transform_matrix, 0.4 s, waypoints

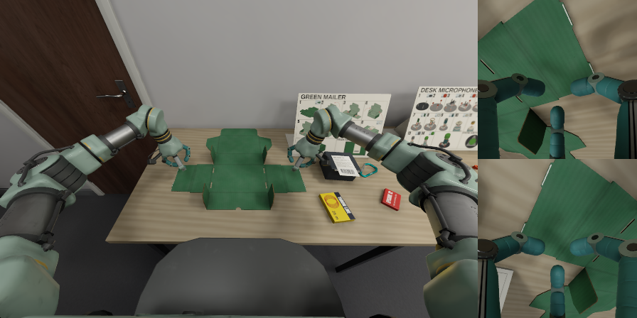R 576 -238 857, 1 20 -98, 0 98 20, 33, tips 0 -25 133, 21 12 132, -21 12 132. L 574 252 858, 1 -20 -98, -1 98 -20, 34, tips 0 26 133, 21 -12 133, -21 -12 132. Base. Head 1 45. Camera 108 1 1375, 70 1 -71, 1 -100 0
right matrix: -1.000 0.002 0.007 0.576 0.003 0.979 0.203 -0.238 -0.006 0.203 -0.979 0.857; gripper: 0.033; thumb: 0.000 -0.025 0.133; index: 0.021 0.012 0.132; middle: -0.021 0.012 0.132
left matrix: -1.000 -0.007 0.005 0.574 -0.007 0.979 -0.205 0.252 -0.004 -0.205 -0.979 0.858; gripper: 0.034; thumb: 0.000 0.026 0.133; index: 0.021 -0.012 0.133; middle: -0.021 -0.012 0.132
base: 0.000 0.000 0.000
head: 0.011 0.790

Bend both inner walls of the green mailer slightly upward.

right matrix: -1.000 -0.005 -0.004 0.553 -0.006 0.987 0.160 -0.270 0.003 0.160 -0.987 0.847; gripper: 0.034; index: 0.022 0.013 0.132; middle: -0.021 0.013 0.132
left matrix: -1.000 -0.006 -0.001 0.551 -0.006 0.987 -0.163 0.284 0.002 -0.163 -0.987 0.848; thumb: 0.000 0.025 0.133; middle: -0.022 -0.013 0.132
head: 0.010 0.790
